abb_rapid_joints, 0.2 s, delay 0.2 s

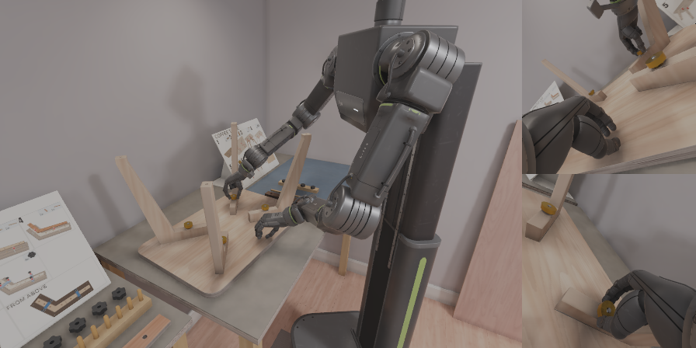R joints 13 49 -51 95 5 -50 73, 445 -303 69, 1 1 -100, 97 -25 1, 20, tips 11 22 104, 18 54 105, 6 56 105, -9 36 47, -18 35 43. L joints 23 12 -98 81 -40 -63 102, 334 -79 33, 33 -11 -94, -90 28 -34, 10, tips 13 -29 104, 17 -52 106, 3 -52 105, -11 -52 102, -23 -54 92. Torso joints 898. Base. Camera 394 726 605, -6 -92 -39, -100 7 -1
T_ROB_R: MoveAbsJ [13.2,49.2,-51.4,94.7,5.2,-50.2,72.9], vmax, fine, tool0;
T_ROB_R: g_MoveTo 20.0;
T_ROB_R: Set_thumb [10.7,22.5,103.8];
T_ROB_R: Set_index [18.0,53.7,104.7];
T_ROB_R: Set_middle [6.3,56.5,105.0];
T_ROB_R: Set_ring [-8.9,35.9,46.9];
T_ROB_R: Set_little [-18.3,34.8,43.1];
T_ROB_L: MoveAbsJ [23.4,12.3,-98.4,81.4,-39.7,-63.0,101.6], vmax, fine, tool0;
T_ROB_L: g_MoveTo 10.4;
T_ROB_L: Set_thumb [12.7,-29.0,103.8];
T_ROB_L: Set_index [17.4,-52.3,105.5];
T_ROB_L: Set_middle [3.0,-51.7,105.1];
T_ROB_L: Set_ring [-10.8,-52.4,102.5];
T_ROB_L: Set_little [-22.8,-54.0,92.0];
Set_torso [898.3];
Set_base [0.0,0.0,0.0];

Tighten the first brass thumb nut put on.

T_ROB_R: MoveAbsJ [13.4,49.2,-51.4,94.8,5.5,-50.6,72.9], vmax, fine, tool0;
T_ROB_R: g_MoveTo 7.9;
T_ROB_R: Set_thumb [10.8,21.3,103.8];
T_ROB_R: Set_index [17.6,54.5,104.7];
T_ROB_R: Set_middle [6.0,57.5,105.1];
T_ROB_R: Set_ring [-9.1,36.1,46.5];
T_ROB_R: Set_little [-18.0,34.8,43.3];
T_ROB_L: MoveAbsJ [23.2,11.8,-98.6,79.0,-40.3,-62.1,102.7], vmax, fine, tool0;
T_ROB_L: g_MoveTo 39.3;
T_ROB_L: Set_thumb [6.9,-0.1,103.9];
T_ROB_L: Set_index [17.4,-51.9,105.8];
T_ROB_L: Set_middle [3.1,-51.9,105.9];
T_ROB_L: Set_little [-22.8,-53.9,92.0];
Set_base [-0.1,-0.1,0.0];
